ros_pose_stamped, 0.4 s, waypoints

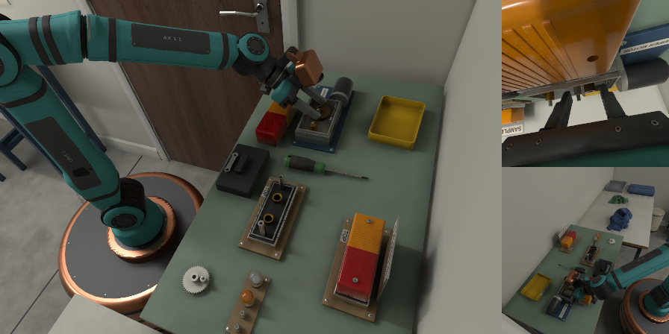R 691 161 57, 77 -20 -61, 25 97 0, 47. Camera 702 -528 693, -20 60 -78, 98 14 -14
pose: {position: {x: 0.6915, y: 0.1612, z: 0.0575}, orientation: {x: 0.114, y: 0.889, z: -0.057, w: 0.440}}
gripper: {position: 0.0469}

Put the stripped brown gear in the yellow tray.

pose: {position: {x: 0.6916, y: 0.1611, z: 0.0545}, orientation: {x: 0.114, y: 0.889, z: -0.058, w: 0.439}}
